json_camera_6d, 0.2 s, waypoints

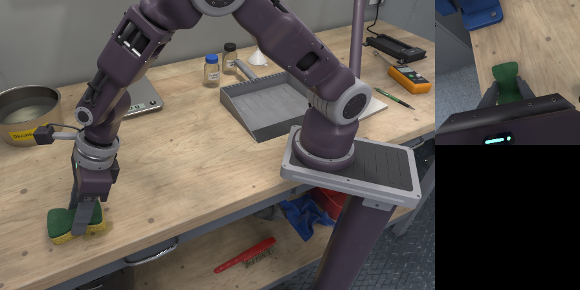R -267 137 621, -39 79 47, -40 -60 69, 45. Camera 538, 1 -76 -65
{"arm": {"position": [-0.267, 0.137, 0.621], "rotation": [-0.827, -0.080, -0.556, -0.403, -0.604, 0.687], "gripper": 0.045}}

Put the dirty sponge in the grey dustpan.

{"arm": {"position": [-0.245, 0.154, 0.605], "rotation": [-0.828, -0.081, -0.555, -0.403, -0.601, 0.690], "gripper": 0.044}}
